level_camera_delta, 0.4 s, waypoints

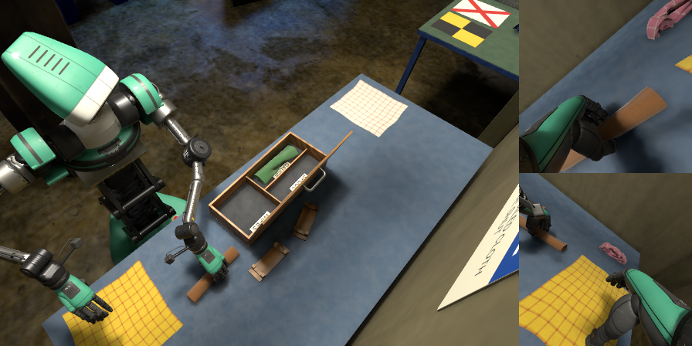R -488 1093 272, 6 100 6, 76 -1 -65, 96, tips 15 -12 123, 21 106 124, 4 106 125, -12 107 122, -29 104 102. L -148 1232 395, 3 100 -2, -76 4 64, 29, tips 15 -22 125, 21 -67 126, 4 -65 126, -13 -67 122, -27 -63 109. Base. Camera 2069, 2 82 57, 100 -2 0

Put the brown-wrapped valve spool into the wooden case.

R500500500t500500500i500501500m500500500r500500500l500500500 L500500500500500500482t500496499i500509499m500510500r500508500l500507500 B500500500
